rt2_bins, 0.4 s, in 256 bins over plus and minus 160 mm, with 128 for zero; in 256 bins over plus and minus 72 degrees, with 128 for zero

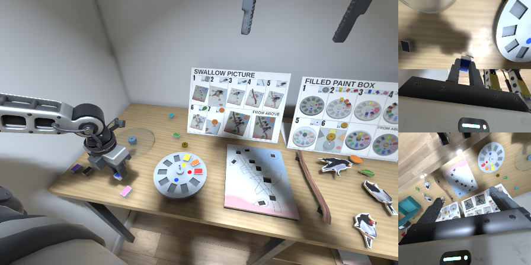R 402 29 475, 0 0 -100, 0 100 0, 110. L 263 384 87, 1 2 -100, 3 -100 -2, 21. Base. Head 25 42. Camera 115 35 509, 67 32 -67, 42 -91 0

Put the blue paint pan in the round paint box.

0 128 128 128 128 128 128 0 154 47 130 132 125 132 255 128 128 128 128 128
